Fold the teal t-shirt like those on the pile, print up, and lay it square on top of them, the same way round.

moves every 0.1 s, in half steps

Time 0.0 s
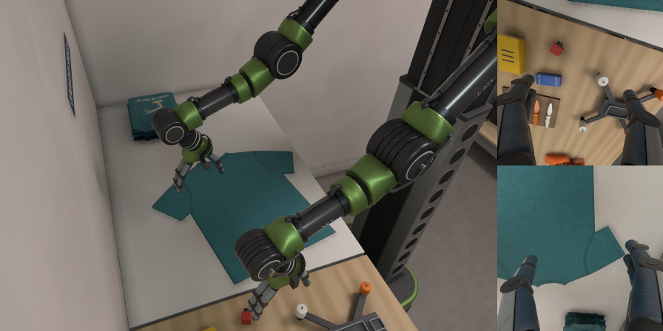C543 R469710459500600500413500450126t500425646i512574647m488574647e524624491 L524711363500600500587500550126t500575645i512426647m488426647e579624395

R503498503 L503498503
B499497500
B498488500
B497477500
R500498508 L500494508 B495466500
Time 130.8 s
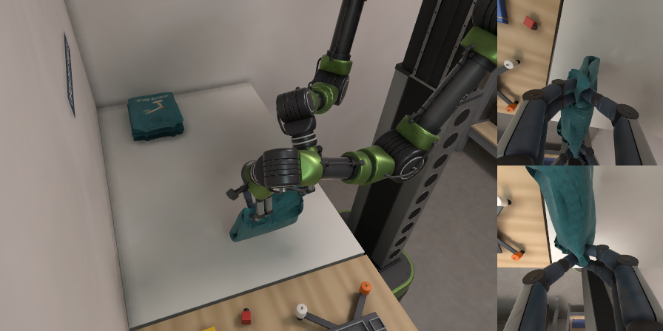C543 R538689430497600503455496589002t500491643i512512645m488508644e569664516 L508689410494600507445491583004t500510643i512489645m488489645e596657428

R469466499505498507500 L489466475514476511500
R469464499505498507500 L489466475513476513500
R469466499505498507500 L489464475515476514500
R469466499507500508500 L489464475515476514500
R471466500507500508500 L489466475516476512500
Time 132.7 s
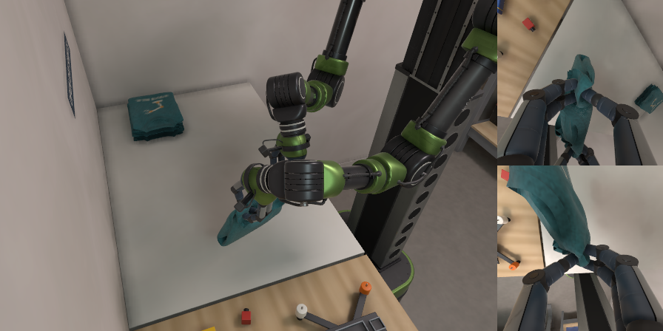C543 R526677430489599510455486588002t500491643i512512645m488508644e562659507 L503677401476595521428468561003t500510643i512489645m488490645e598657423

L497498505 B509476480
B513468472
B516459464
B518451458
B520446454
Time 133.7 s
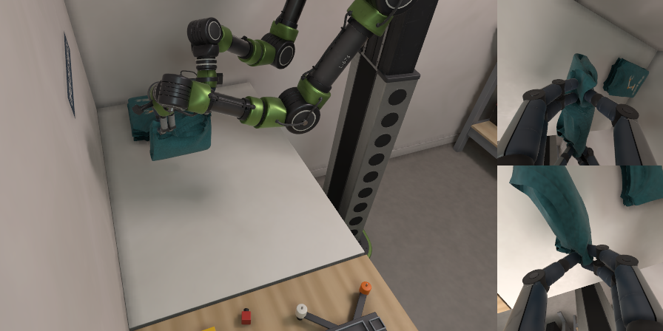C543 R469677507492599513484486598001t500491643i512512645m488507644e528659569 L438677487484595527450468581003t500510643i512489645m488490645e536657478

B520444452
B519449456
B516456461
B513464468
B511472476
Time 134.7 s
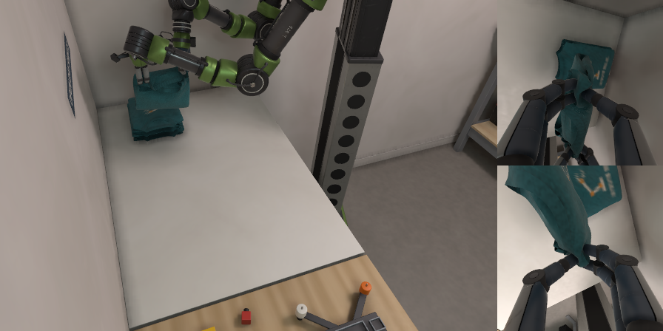C543 R448677560495599514503486599001t500491643i512512645m488507644e518659610 L414677547489595530466468589003t500510643i512489645m488490645e508657519

hold
hold
hold
hold
hold
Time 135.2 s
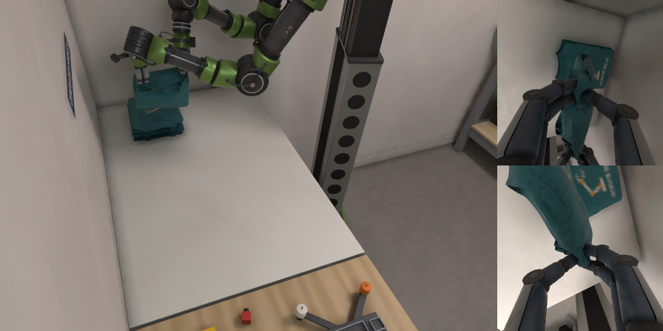C543 R448677560495599514503487599001t500491643i512512645m488507644e518659610 L413677547489595529466469589003t500510643i512489645m488490645e508657519

hold
hold
hold
hold
hold
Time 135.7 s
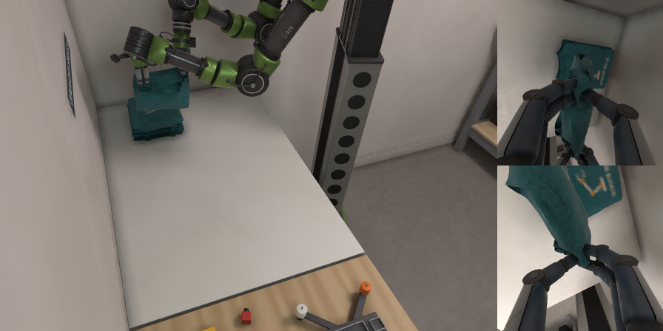C543 R448677560495599514503486599001t500491643i512512645m488507644e518659610 L414677547489595530466468589003t500510643i512489645m488490645e508657519

hold
hold
hold
hold
hold
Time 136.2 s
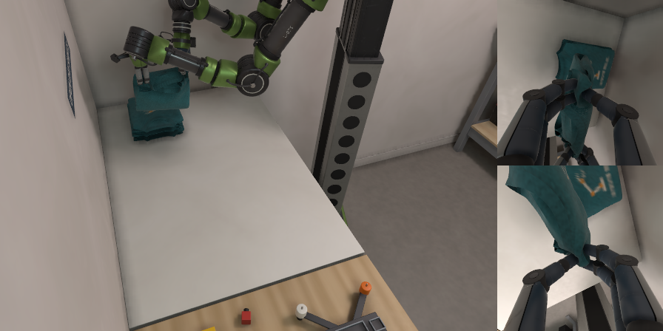C543 R448677560495599514503486599001t500491643i512512645m488507644e518659610 L413677547489595530466468589003t500510643i512489645m488490645e508657519

hold
hold
hold
hold
hold
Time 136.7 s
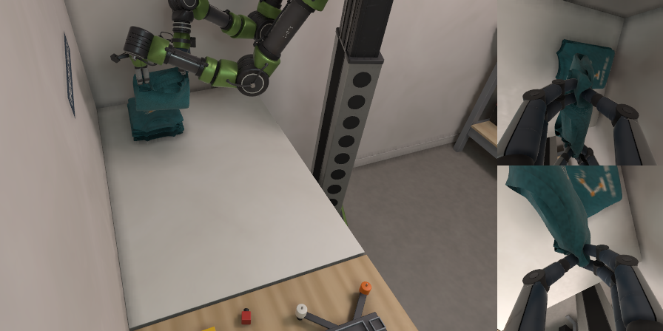C543 R448677560495599514503486599001t500491643i512512645m488507644e518659610 L413677547489595530466468589003t500510643i512489645m488490645e508657519

hold
hold
hold
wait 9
R499498504 L499498504
R499498509 L499498509
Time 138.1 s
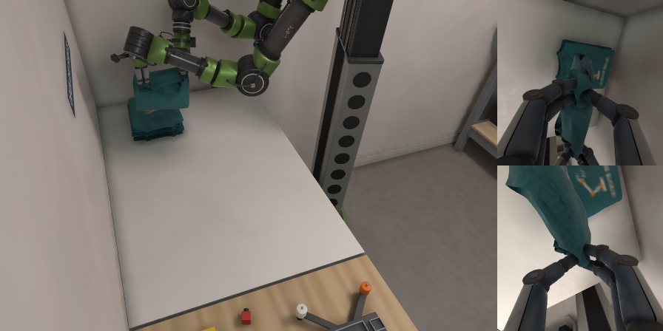C543 R448677560495599514503486599001t500491643i512512645m488507644e518659610 L413677547489595530466468589003t500510643i512489645m488490645e508657519

R492498515 L495496516
R488496522501502502500 L489496524
R483496532505504503500 L483494532502500501500
R479494540508506506500 L476494539505500503500
R476494545511508507500 L474494546505502503500
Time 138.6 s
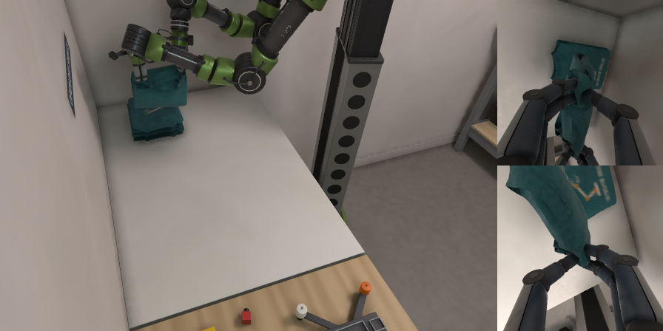C543 R446677564494599515504485599001t500491643i512512645m488507644e517659611 L411677551489595530466468589003t500510643i512489645m488490645e506655520

R473496548511510507500 L472494551505502503500
R471496549512510507500 L472496552507502502500
R472496551513510509500 L470494553507502504500
R472496551513510509500 L473496554507502504500
R472498551513512509500 L470496553507500504500
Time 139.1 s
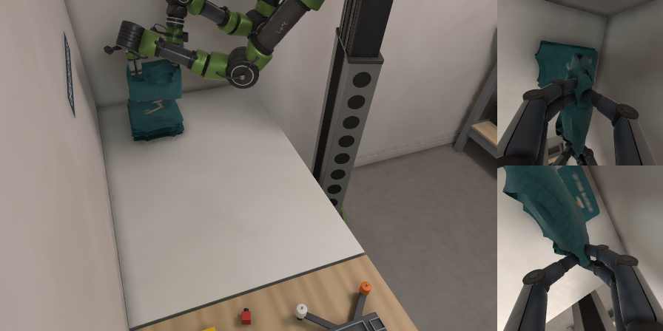C543 R439676574490597524512477597001t500492643i512512645m488507644e515659612 L404676562488593535468463587003t500510643i512489645m488490645e501652523

R472498551513512509500i500484494 L472498552507500504500
R472498552513510509500 L472498552
R472498552513510509500 L472496552507502504500
R473498550513510509500 L473498554
R473500550513510509500i500484493 L472498552507502504500
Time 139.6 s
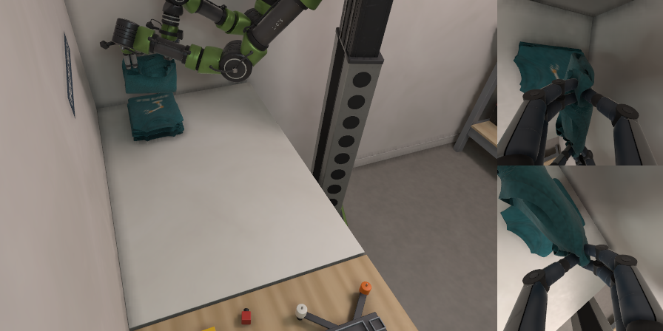C543 R433676585487593533521470593001t500492643i512511646m488507644e514658614 L398676572486591539470459586003t500510643i512489645m488490645e496649527

R473500550513510509500 L472500552t500483492
R474502552513510509500 L472502552507500504500
R474504552511512509500 L472502552507500504500
R474508552511512509500 L472506552507502504500m500514494
R473510550513510509500 L473506554507502504500
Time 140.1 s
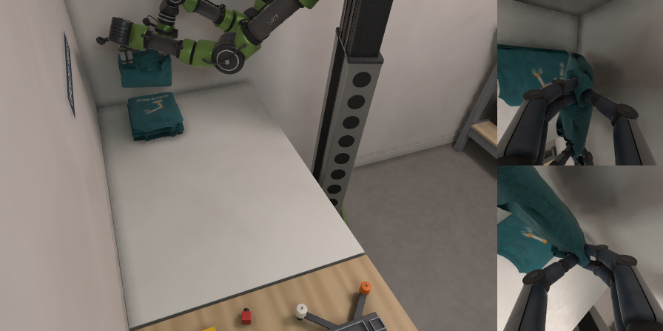C543 R427677595485590542530464588000t500492642i512511646m488507644e513658616 L392677583485589543471454584003t500510643i512489645m488490645e491644531

R473510550511508507500 L474508552
R475510547508506506500 L477510547
R479508542506504505500 L481508541502500501500
R485506534m500488494 L485508534
R489504524 L489504526
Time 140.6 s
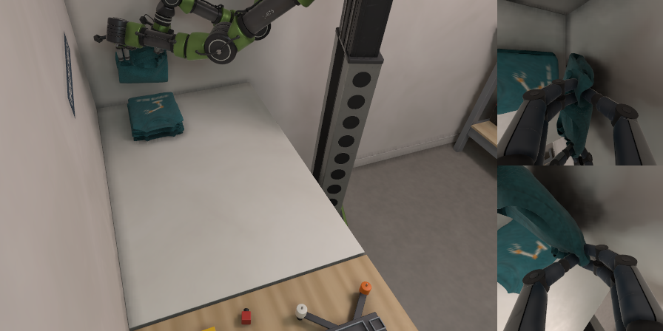C543 R422679604484587547535460585000t500492642i512511646m488507644e512658618 L387679592484588546472452583003t500510643i512489645m488490645e486638535

R493502517 L493502519
hold
hold
hold
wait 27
R504500499499500498500 L503498497
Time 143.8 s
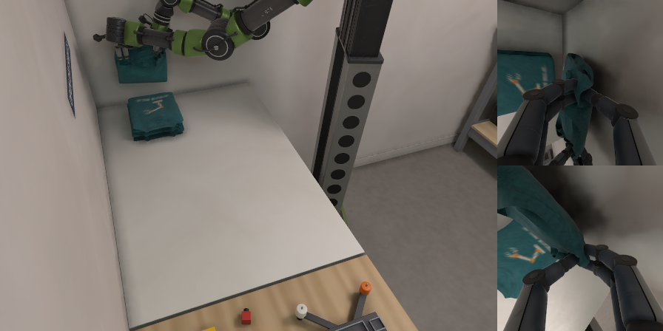C543 R420680606484586548535460585000t500492642i512511646m488507644e512658618 L385680595484587546472452583003t500510643i512489645m488490645e484636536

R505504496498498499500 L506500494
R508506493497496497500 L510504491
R513508488494494495500 L513508488498500499500
R516512483493490492500 L516512483
R519518480491488490500 L519516480495500497500
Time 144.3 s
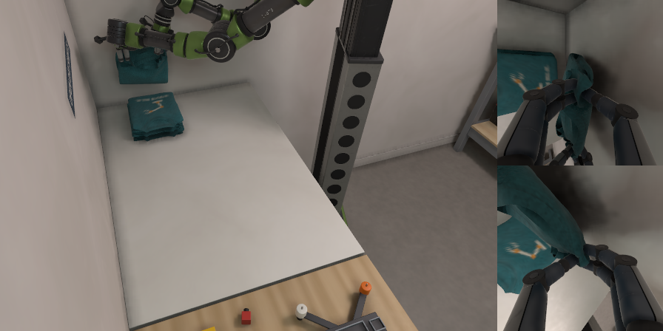C543 R422681605485588545531461587000t500492642i512511646m488507644e513659619 L387681593485588545472452583003t500510643i512489645m488490645e486638535

R516524478491488490500 L518522478493500498500
R514528479491488490500 L516528478493500498500
R513530479493488492500 L513532479493500498500
R511532480493488492500 L511532480
R510532478493490492500 L510532478495500497500
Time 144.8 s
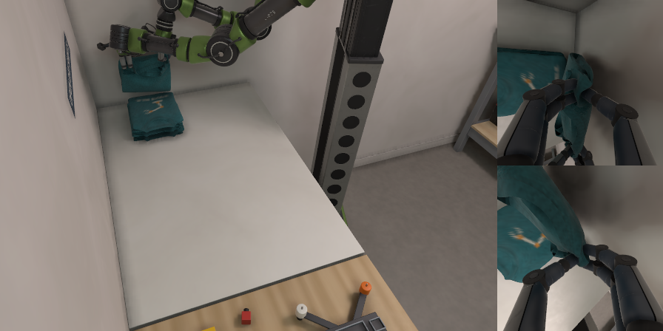C543 R424686601487591539522464591000t500492642i512511646m488507644e513659619 L389686589486590542471456585003t500510643i512489645m488490645e488640534

R510532478492490494500 L512532478493500498500i500515493
R509530476492490494500 L511530476
R511530476494490495500 L511530476494500500500
R511528474494492495500 L511528474496500499500
R511528474494492495500 L511528474496500499500
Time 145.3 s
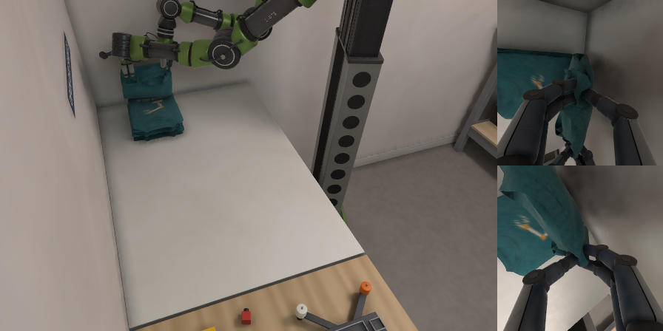C543 R426693596489593534513468594000t500492642i512511646m488507644e514659619 L391694584487592538470460587003t500510643i512489645m488490645e489642532

R511528474494492494500 L511526474495500497500
R511528474492492494500 L511528474495500497500
R511528474493492496500 L511528474493500498500
R511528474493490496500 L510528472
R509528474494490495500 L510528472494500500500
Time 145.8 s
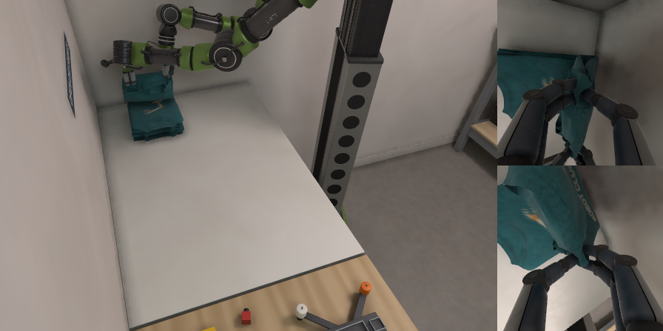C543 R428699590490595529507472596000t500492642i512511646m488507644e515660618 L392699578488593535470464588003t500510643i512489645m488490645e490643531

R509528474494490495500 L511526474496500499500
R508524477494492495500 L509522476495500497500
R507520481494494495500 L507518481
R506512486 L506512486496502499500
R505508490498496499500 L506508492
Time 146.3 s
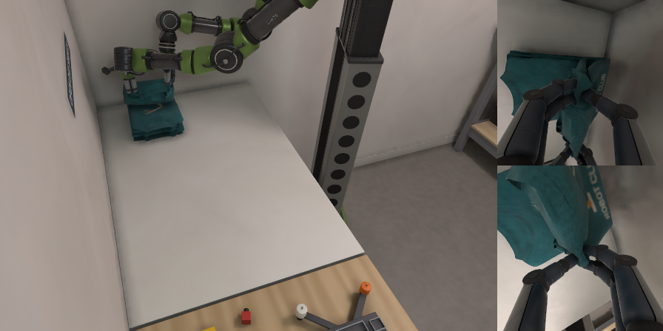C543 R429704586492596525501475597000t500492642i512511646m488507644e514659617 L394704574489594532469466589003t500509643i512489645m488490645e490643529

hold
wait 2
L502498499
hold
hold
R501500498498500501500 L503498497500498500500
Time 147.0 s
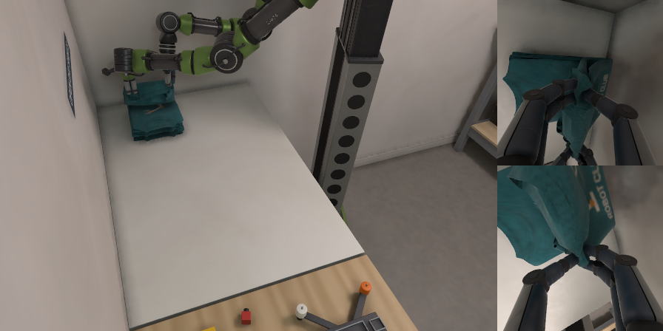C543 R429705585492597525500475597000t500492642i512511646m488507644e514659617 L394705573489594531470467590003t500509643i512489645m488490645e490643529

R503502495498498499500 L505500494498498499500
R506506492495496497500 L505504490495498497500
R507508488493494496500 L508508485491500497500
R507512483490494495500 L509512483489500497500
R509514481490492495500 L511514480488500495500
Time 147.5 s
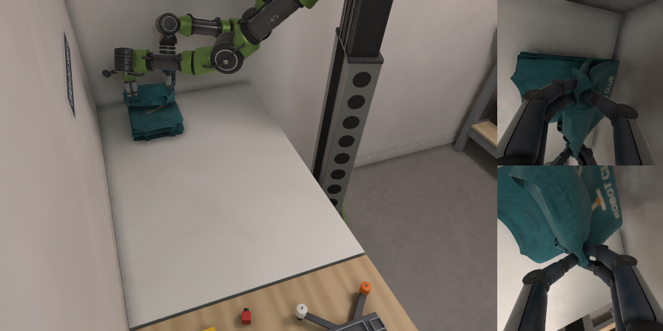C543 R430707582493598520496479598000t500492642i512511646m488507644e514659617 L395707570491596526469472591003t500509643i512489645m488490645e490643529

R510516478488492495500 L511516480488500495500
R510516478488492495500 L510516478486500496500
R510518478488492495500 L508516479486500496500
R509518481488492495500 L509516481486500496500
R509518481488492495500 L509518483486500496500
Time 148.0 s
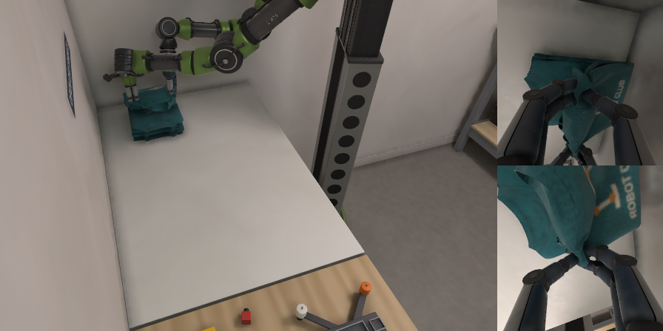C543 R431711578496599512490487599000t500492642i512511646m488507644e514659617 L396711566494598518468481593003t500509643i512489645m488490645e490643529

R507520481490492495500 L511520482486500496500
R507520481491492497500 L509520483486500496500
R507522483491494497500 L509520481486500496500
R507520483491494497500 L507518483488500495500
R508520485491494497500 L508518485488500495500
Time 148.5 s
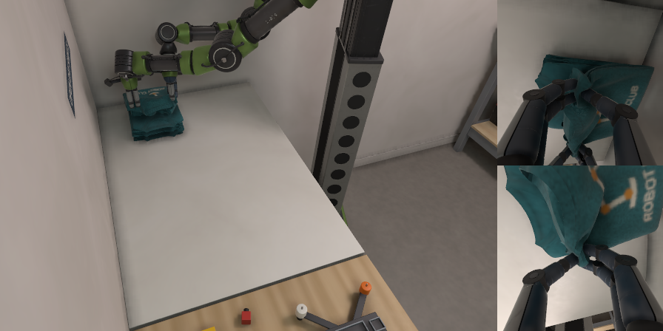C543 R432715574498600506485494599000t500492642i512511646m488507644e513658617 L397715562497600509467491594002t500509643i512489645m488490645e489642529

R505514488 L507514488
R506510492 L504510493493500498500
R505506494498498499500
R504502499
hold
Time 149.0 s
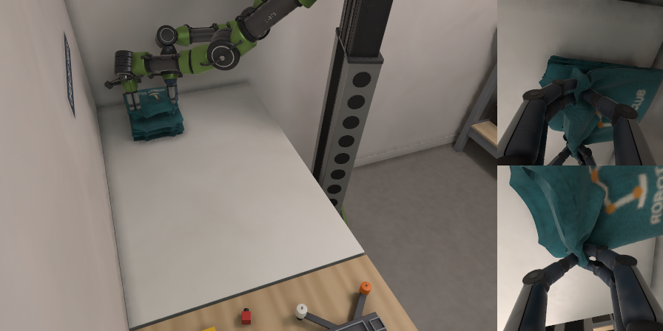C543 R433717573499600503483497599000t500492642i512511646m488507644e512658617 L397717561498600505467494594002t500509643i512489645m488490645e488641530

hold
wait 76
R505498496496498501500 L509498495496502499500
R510498491494496500500 L512496490491502499500
R512498486489496499500 L515496487489502497500
R514498483489498497500 L514496485489502497500
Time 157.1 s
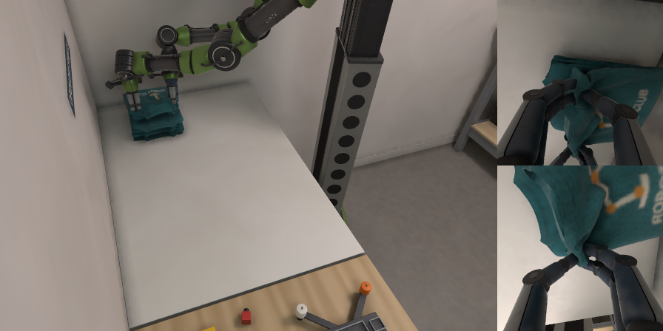C543 R433717571499600500482499598000t500492643i512511646m488507644e513658617 L399717559499600502468498595002t500509643i512489645m488490645e489642530

R514498485488498495500 L514498483491502497500
R512498486488500495500 L514498483491500497500
R511498488489500497500 L512498486
R507500489491500497500 L509498489493500498500
R506500494493500498500 L506498494
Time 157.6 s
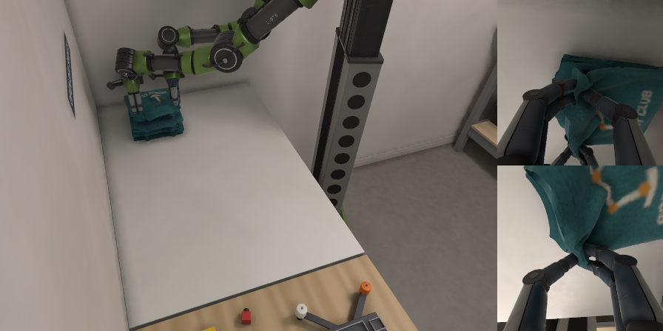C543 R436717568502600493482507598000t500492643i512511646m488507644e514659618 L401717556501600496468504595002t500509643i512489646m488490645e490643530

R503500497493500498500 L504500499
R502504501 L502504501
R500508506 L502506506
R499512509 L500510508
R497514509 L499514511
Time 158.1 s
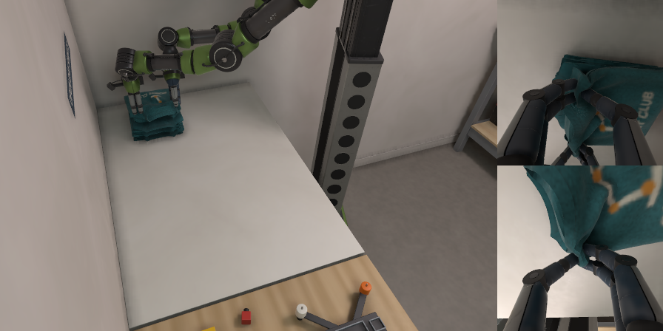C543 R436718569503599490482510598000t500491643i512511646m488507644e513659618 L401718557502600495468505595002t500509643i512489646m488490645e489642530

R497514509 L499514511
R499514511 L499514509502500501500
R499512511 L500512508
R500510508 L500510506
hold
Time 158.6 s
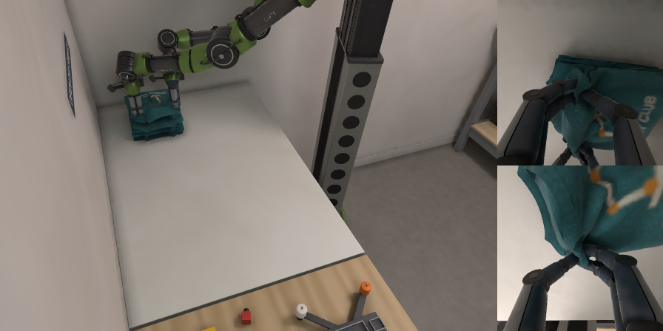C543 R435721570503599490482511598000t500491643i512511646m488507644e513659619 L400721558501600496469504595002t500509643i512489646m488490645e487640531

hold
hold
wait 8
R502502501502498499500 L504500501502500501500
R501506502507496502500 L502504501505498503500
R501508502513494502500 L502506501509498503500
